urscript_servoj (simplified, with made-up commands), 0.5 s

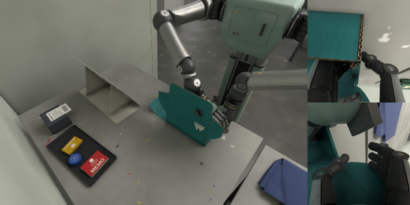R joints 92 20 -112 91 -24 10 79, 568 120 929, 8 70 -70, 2 71 71, 40, tips 0 -30 145, 23 28 147, 0 28 146, -23 28 147. L joints 91 29 -118 117 -58 -37 80, 507 101 834, 44 -6 -90, 5 100 -4, 4, tips 0 10 141, 23 -13 145, 0 -12 145, -23 -11 145. Torso joints 735. Base. Camera 1096 234 1583, -52 -48 -71, -66 75 -3
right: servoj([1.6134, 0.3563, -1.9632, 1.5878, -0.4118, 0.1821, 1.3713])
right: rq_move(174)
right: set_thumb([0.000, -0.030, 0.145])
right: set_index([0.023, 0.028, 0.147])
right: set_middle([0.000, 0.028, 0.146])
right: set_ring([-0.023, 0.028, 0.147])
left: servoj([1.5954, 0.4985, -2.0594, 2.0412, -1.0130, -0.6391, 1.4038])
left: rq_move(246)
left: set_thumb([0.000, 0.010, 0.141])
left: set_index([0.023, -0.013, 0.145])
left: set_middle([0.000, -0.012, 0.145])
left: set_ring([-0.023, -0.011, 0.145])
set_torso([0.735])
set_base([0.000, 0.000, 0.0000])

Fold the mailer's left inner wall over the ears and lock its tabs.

right: servoj([1.5724, 0.3462, -1.9744, 1.5529, -0.3931, 0.1802, 1.3383])
right: rq_move(173)
right: set_index([0.023, 0.028, 0.146])
left: servoj([1.5852, 0.4956, -2.0618, 2.0268, -1.0032, -0.6342, 1.4001])
left: rq_move(255)
left: set_thumb([0.000, -0.006, 0.133])
left: set_index([0.023, -0.009, 0.143])
left: set_middle([0.000, -0.001, 0.141])
left: set_ring([-0.023, 0.002, 0.139])
set_base([0.000, 0.000, -0.0002])
